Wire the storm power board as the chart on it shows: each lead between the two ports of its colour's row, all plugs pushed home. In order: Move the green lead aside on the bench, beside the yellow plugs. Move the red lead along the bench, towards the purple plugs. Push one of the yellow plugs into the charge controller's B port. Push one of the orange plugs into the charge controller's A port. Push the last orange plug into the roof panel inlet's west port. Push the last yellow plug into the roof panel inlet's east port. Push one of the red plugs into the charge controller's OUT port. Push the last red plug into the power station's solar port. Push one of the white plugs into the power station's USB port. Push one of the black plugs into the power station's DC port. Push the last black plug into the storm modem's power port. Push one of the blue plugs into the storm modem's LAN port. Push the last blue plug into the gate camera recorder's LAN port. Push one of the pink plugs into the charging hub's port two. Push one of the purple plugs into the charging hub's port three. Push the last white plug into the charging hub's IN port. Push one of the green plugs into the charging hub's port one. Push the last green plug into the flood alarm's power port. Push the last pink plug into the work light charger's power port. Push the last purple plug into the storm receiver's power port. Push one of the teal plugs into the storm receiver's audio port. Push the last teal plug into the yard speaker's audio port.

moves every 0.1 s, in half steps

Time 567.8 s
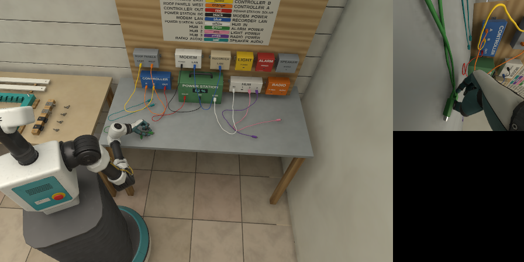C553 R427834500578562490515497599008t513530624i515564626m506544574r490540566l478539559e408806405

R500502498500500502500i501492499
Rt502504500
Rt502503499
R499504496t502510497i502489496m500500498r500500498l501500499
Rt503516495i503483493m500500497r500500497l501500497
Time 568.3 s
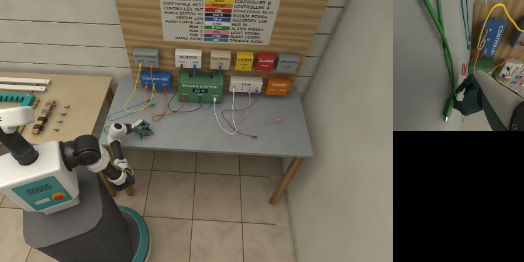C553 R427834500577563490515497599005t514532624i515561626m506544574r490540566l478539559e408806405

Rt503516495i504481493m500500497
Rt502516495i503481493m500500497r500500497
Rm500500497r500500497l500500498
Rt502516495m500500497l500500498
Rm500500497r500500497l500501498
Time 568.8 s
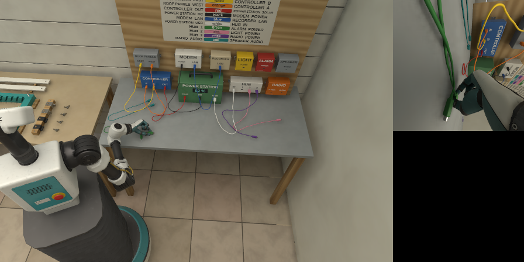C553 R427834500578562491515496599003t514533624i515560626m506544569r490540561l479540555e408806405

hold
R498502498m500500497r500501497l500501498
R498494498
R501484496
R505474497m500500497r499501499l500501498
R508470497t502511497i502487496
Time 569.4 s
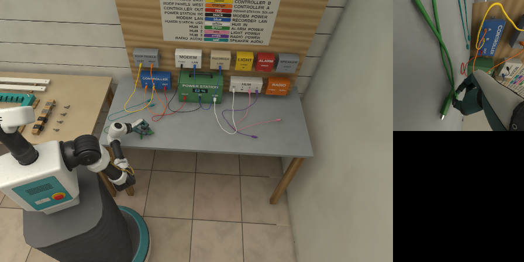C553 R428832500577563490515497599004t514533624i516559626m506544565r490541557l478541552e409806405

R515466496t502507498i502492497m500501498
R519466497r500502499
R512474498
Rt501508498i501492498
hold
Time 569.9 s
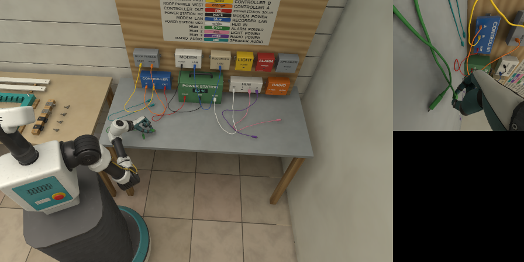C553 R431826499577563490515497599005t515532624i516560625m506545563r490543556l478542551e414804405

hold
hold
R518490499499502494500
R541480498498502488500
R559466496498502484500
